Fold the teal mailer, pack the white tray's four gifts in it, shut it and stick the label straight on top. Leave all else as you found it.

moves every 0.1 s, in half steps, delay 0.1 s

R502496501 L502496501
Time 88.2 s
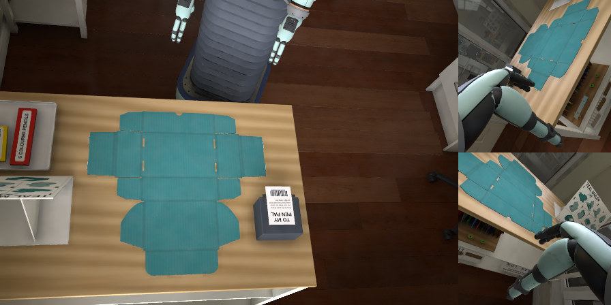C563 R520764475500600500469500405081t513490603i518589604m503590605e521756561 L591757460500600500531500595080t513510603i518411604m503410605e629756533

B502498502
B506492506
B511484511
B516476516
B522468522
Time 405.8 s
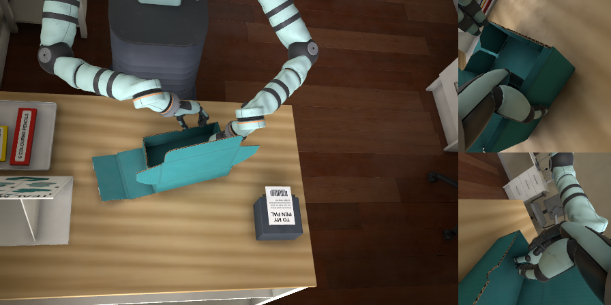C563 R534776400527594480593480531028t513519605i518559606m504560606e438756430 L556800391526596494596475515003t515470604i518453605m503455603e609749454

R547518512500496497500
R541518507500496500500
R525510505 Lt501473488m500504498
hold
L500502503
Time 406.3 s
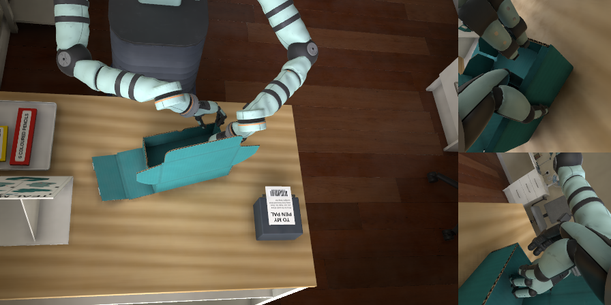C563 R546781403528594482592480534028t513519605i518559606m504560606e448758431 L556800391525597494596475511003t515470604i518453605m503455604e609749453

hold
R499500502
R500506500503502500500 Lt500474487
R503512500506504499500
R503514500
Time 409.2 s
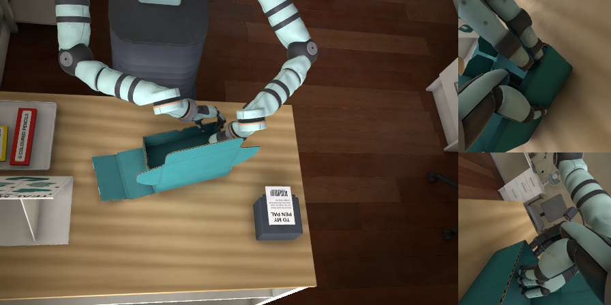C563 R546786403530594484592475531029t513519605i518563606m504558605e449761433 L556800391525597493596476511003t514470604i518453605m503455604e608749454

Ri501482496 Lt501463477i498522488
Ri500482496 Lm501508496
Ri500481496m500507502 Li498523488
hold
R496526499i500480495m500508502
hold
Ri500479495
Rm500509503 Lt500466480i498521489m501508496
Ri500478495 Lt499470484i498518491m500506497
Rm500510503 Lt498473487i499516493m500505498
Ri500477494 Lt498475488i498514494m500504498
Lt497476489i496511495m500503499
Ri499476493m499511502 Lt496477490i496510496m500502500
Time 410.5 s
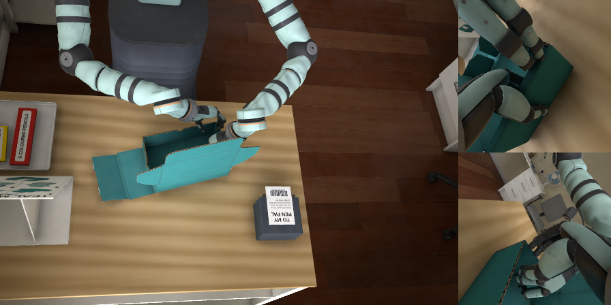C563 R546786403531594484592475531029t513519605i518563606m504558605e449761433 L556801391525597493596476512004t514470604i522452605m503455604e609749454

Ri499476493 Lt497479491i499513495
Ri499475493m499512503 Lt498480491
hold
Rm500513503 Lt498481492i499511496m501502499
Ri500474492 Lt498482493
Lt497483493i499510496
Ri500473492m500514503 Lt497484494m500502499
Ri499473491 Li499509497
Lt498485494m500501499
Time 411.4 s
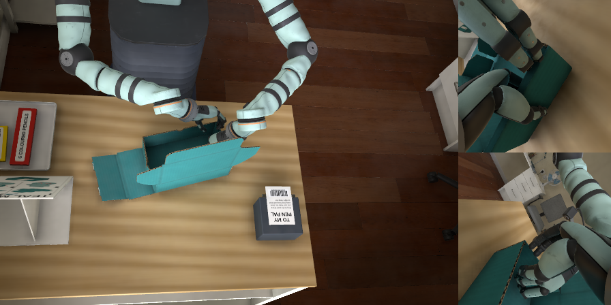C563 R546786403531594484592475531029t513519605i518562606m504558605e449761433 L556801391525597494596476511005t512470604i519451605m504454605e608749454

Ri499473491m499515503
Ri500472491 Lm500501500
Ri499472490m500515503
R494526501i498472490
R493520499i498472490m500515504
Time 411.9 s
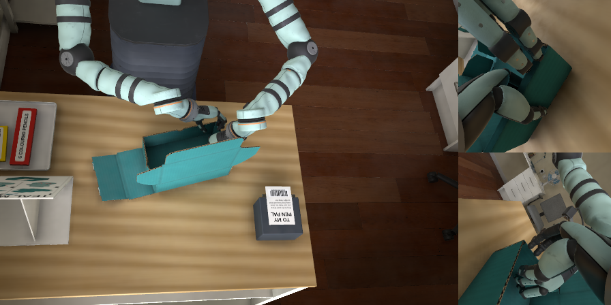C563 R547786403531594484592475530029t513519605i519561606m503559604e449761433 L556801391525597494596476511005t512470604i519451605m503454605e609749454

R497512497m501515504
R494510501m501501500
R490506500i492481492m500490498 L505502497t496489496m500503499
R490502500i493488495m500488498
R493498499i495494497m500492498
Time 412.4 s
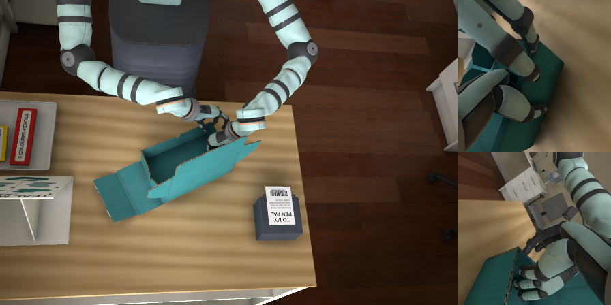C563 R547786403528595484593478531022t513519605i520542601m503565607e449760432 L556800391525597494596476511005t515468604i518447606m503454605e608749453

Ri497498499
Ri498501500
Ri498504501 Lt493488495m500501499
Ri498507502
Ri498508502
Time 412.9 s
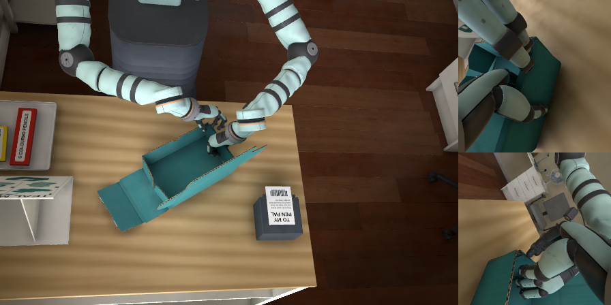C563 R546785403528595483593479531021t513519605i516545602m504560605e449759432 L556800391525597494596476511005t515469604i518448606m503454605e609749453

Ri499509502
Ri501509502 L500500503499498502500t496492497i500507498
Ri503507502 L499498504495494506500t500498500i500501500
L498496506493490512500t500501500i500499500m500499500
L499496504493486515500i500498500m500498500
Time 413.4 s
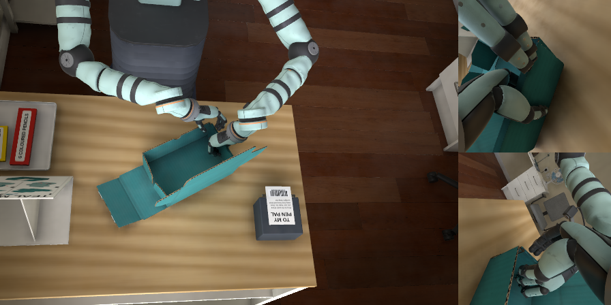C563 R546786403527595483593479531027t513519605i516558605m504560605e449760432 L556800391523597492597478514006t515471605i518449606m503455604e610749455

L499496502494484516500t500501499i500497500m500497500
L498496499496484517500t500502500i500497500m500497500
L497496500497488516500i500497500m500497500
L497496500496490515500t499501500
L497496500495492512500t499500499
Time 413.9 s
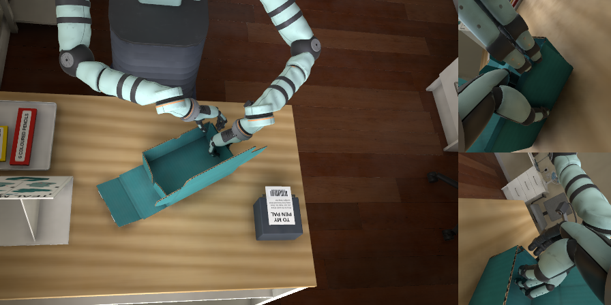C563 R546786403527595483593479531028t513519605i517559605m504560605e449759432 L556800391509599490596494528014t515474605i518445606m503450604e613753461

hold
Li500501500
hold
Lt499497500m500502500
Lt498498499i499505498m501500500
Lt498493499i499508498m501501500
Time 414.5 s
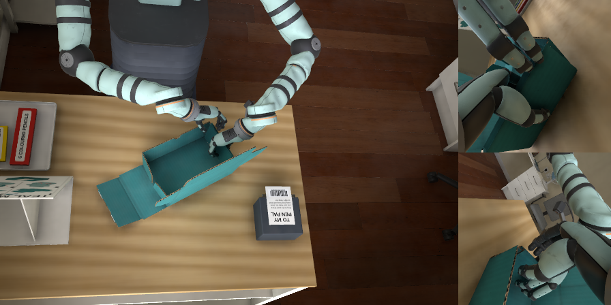C563 R546786403527595483593479531028t513519605i517559605m504560605e449760432 L556800391504599488595500532016t515476604i518444606m503449605e613754463

Lt499490497i499509497m500502499
R497502503 Lt501488497i500508498m500503499
R497504503 Lt501493498i500505498m500501499
R499504502 Lt501497499i500504499m500501500
R497504500 Lt501500500i500503500m500500501
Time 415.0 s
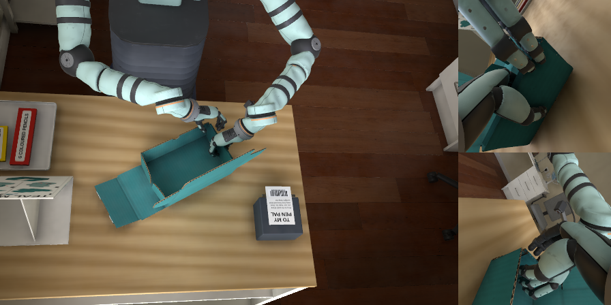C563 R546787403527595483593479531028t513519605i517559605m504560605e449760432 L556800391504599488595499532007t513470603i518449605m504451604e613754463

Lt500501501i500502500m500499501
Lt500501501i500501500
Lt500501500
Lm500499500
Li500501500
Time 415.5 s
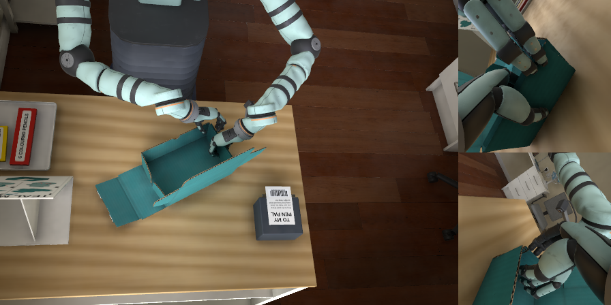C563 R546788403527595483593479531028t513519605i517559605m504560605e449760433 L556800391504599488595499532011t513473604i518448605m504450605e613754463

Lt501496499i500503499m500501500
Lt502489497i500507498m500503499
L500498503t502483494i499512496m500505498
Lt502484494
Li499512496m500504499
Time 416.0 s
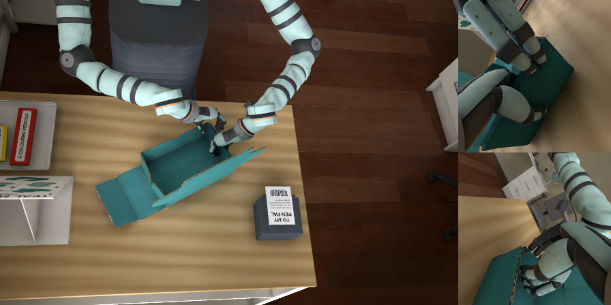C563 R546788403527595483593479531028t513519605i517559605m504560605e449760433 L556800391504599488595499532005t514469603i518450605m504452604e614754463

hold
L499496502t501487495i500512495m500504498
L500496503t501486495i500513495m500505498
hold
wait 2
L499496502
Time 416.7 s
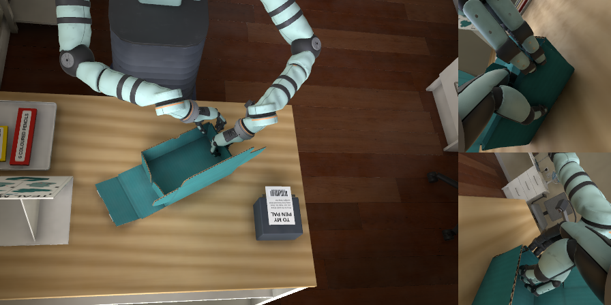C563 R546788403527595483593479531028t513519605i517559605m504560605e449760433 L556800391504599488595500532004t514469603i519451605m503454604e614754464

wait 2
R497482503
R496466502
R488452498 Lt502484494i498512495
R480446496
R484462497
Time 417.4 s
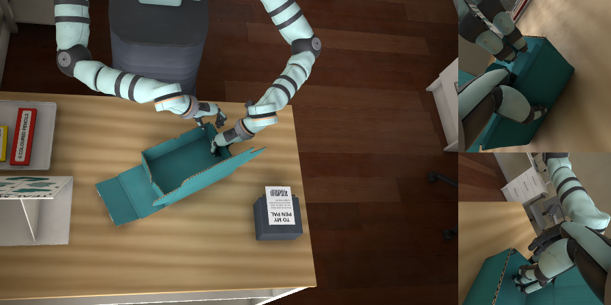C563 R545780402527595483593479531028t513519605i517559605m504560605e448758431 L556800391504599488595500532003t515469603i518451605m503454604e614754464

hold
hold
hold
R498498506500504500500 L497496503500502500500
R498498509500508500500 L497496503500506500500
R500498510500508500500 L497496503500512500500
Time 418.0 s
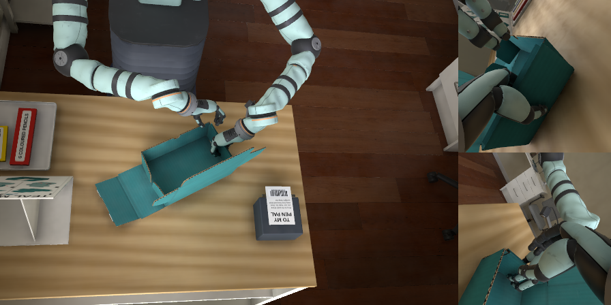C563 R544777402527595483593479530028t513519605i517559605m504560605e446756429 L556800391504599489595500531003t515469603i517451605m503454604e614754464

R500500510500508500500 L496496505500518500500
R500500510500508500500 L495496506500524500500
R500498510500510500500 L495496506500528500500
R500498510500510500500 L493496505500528500500
R501498508501508498500 L496496505498526499500t499485494
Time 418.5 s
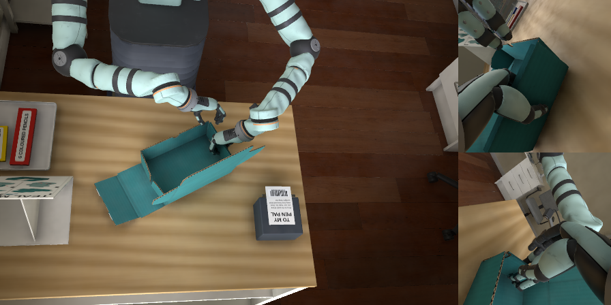C563 R544778404525595481595479522028t513519605i517559605m504560605e445757430 L555800392502599488599500513003t516469603i517450605m503455604e612754461

R501498508501508498500 L496496505498524499500
R500498510500508500500 L496496505500522500500
R498500509499508502500 L497496503500516500500
R498500509500508500500 L497496503500508500500
R499498507500506500500 L497496503500504500500
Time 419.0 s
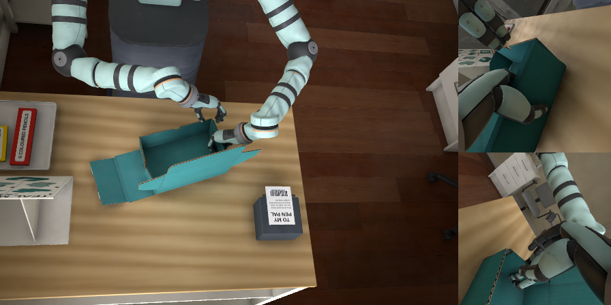C563 R544778406523595479597479514028t513519605i517559605m504560605e445759431 L555800392499599487600500491003t516469603i517450605m503455604e610753458

hold
hold
Lt498486494
L499496502501498498500t498489496i500510497
L496496502500488500500t499496499i500503499m500501500
L494496501500476500500t500501500i500499500m500499500
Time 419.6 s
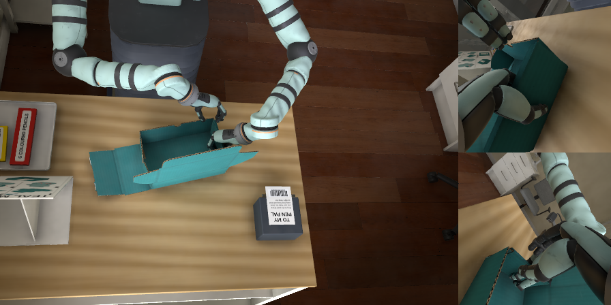C563 R544778407523595478597479511028t513519605i517559605m504560605e445759432 L555800392499599488600500490003t516469603i517450605m503455604e610753458

L494496501500472500500m500499500
L495496503500472500500t501501500i500498500m500498500
L495494503500472500500t500501500i500498500
L496496502499472502500m500499499
L496496502499482502500t500500499
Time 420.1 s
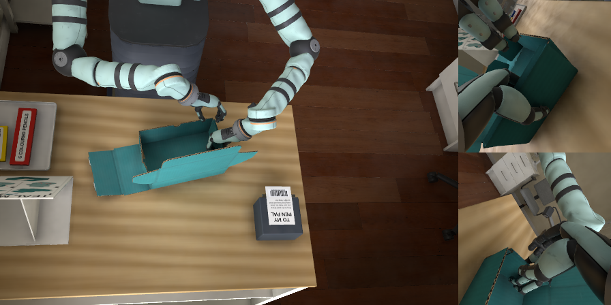C563 R544778407523595478597479511028t513519605i517559605m504560605e445759432 L554800392502599488599500516010t516472604i517448606m503451605e612753461

Lt501499499
hold
L499498502t501498499m500502499
R499498502500498500500
R497502497500490500500 Lt501497499m500503499
R495508493498480499500
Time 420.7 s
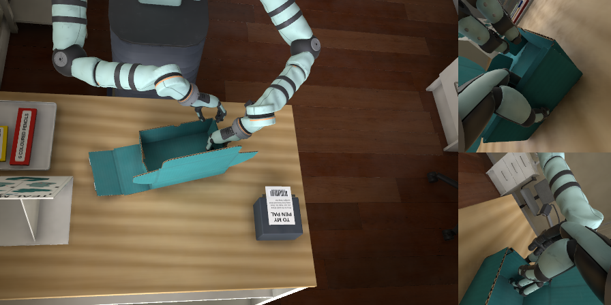C563 R544779407523595479597479512028t513519605i517559605m504560605e445759432 L554800392502599488597500523013t516474604i517447606m503450604e613754463

R495510491500476497500
R495510491501478498500
R498514496500486500500 Lm501503499
R500516500 Lt501496499
R500514503
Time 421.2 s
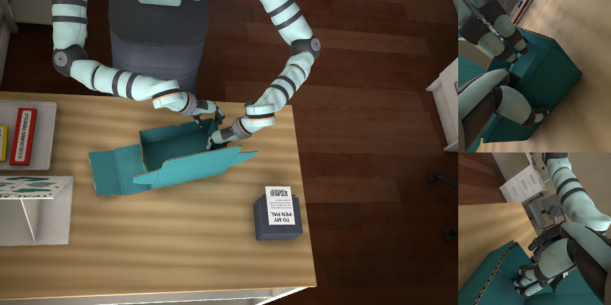C563 R544782404527595483593478529028t513519605i517559605m504560605e446758431 L554800392502599488597500523012t516474603i517447606m503451604e613754463

R497510503
R497508503
R496506502 Lt500496499m500503498
R497508500i501500500
R497510500
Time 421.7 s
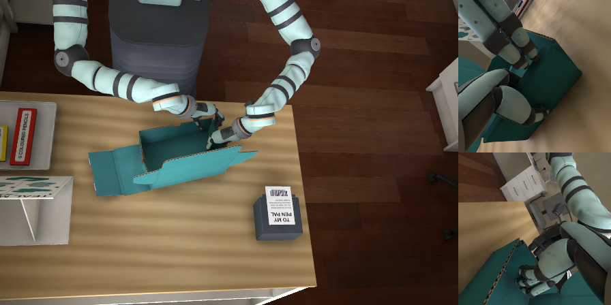C563 R544785404528595483593478529029t513519605i517561605m504560605e446760432 L554800392502599488597500523011t516473603i517447606m504451604e613754463

Ri501498500 Lm499502499
hold
Ri501496500
Ri501495500m500501501
Ri501495499 Lt497502501i500504500m501498502
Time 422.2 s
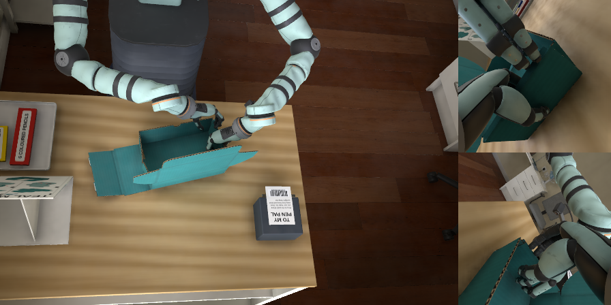C563 R544786404528595483593478529029t513519605i518563606m504559605e446760432 L554800392502599488597500523010t516473603i517447606m503452603e613754463

Ri500494499 L497496500t497503501i500506500m501497502
Ri500494499m500502501 L497498500500502497500t497503501i500507500
Ri500493499 Lt499498500i500504499m501500500
Rm500503501 Lt500489497i500507497m500503499
Ri500492499 Lt501481493i499511494m500506497
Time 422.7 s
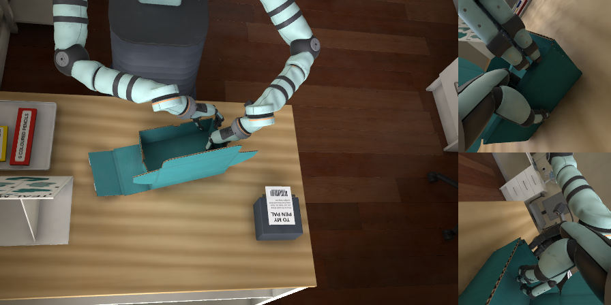C563 R544786404528595483593478529029t513519605i518562605m504558605e446760432 L553800392503599488597499523012t513475604i517452606m504449605e613754462

L500496503t502480492i499512494m500506497
Ri500491499m500504502 Li499512495m500505498
hold
hold
Ri500490498m500505502 Li501513494
hold
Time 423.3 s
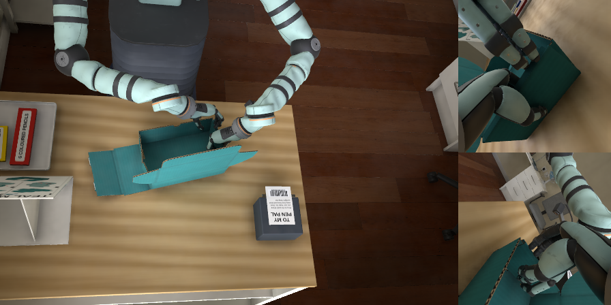C563 R544786404528595483593478529029t513519605i518562606m504558605e446760432 L554800393503599488597499523004t513470603i516454605m503454603e613754463

hold
Ri500489498m499506502
hold
Rm499507502 L499496502
Ri500488497 L500498503500506503500
L503498503499512504500
Rm500508502 L503500503499512504500
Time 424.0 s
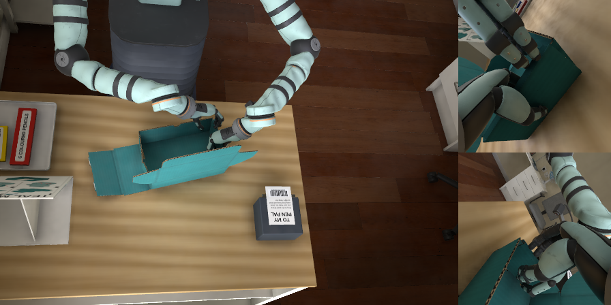C563 R544786404528595483593478529029t513519605i518562606m503558605e446760432 L554800392502599488598501521004t514471603i520454605m503454603e613754462

Ri499487497 L503502503500510503500
hold
Rm500509502 Lt500484494
Ri500486496
hold
R494500501t500501500i500492499m500505502
R485470496500500503500t500508498m500500501
